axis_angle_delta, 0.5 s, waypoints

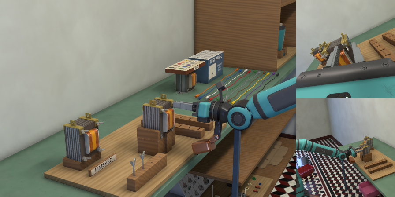R 728 107 183, 99 15 0, 15 -96 -25, 34. Base. Camera -61 1214 653, 61 -73 -31, -77 -64 -3

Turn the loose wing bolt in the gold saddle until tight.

position: 0.1 0.0 0.0; rotation: 0.95 0.29 -0.07 0.3; gripper: 2.9
base: 0.0 0.0 0.0
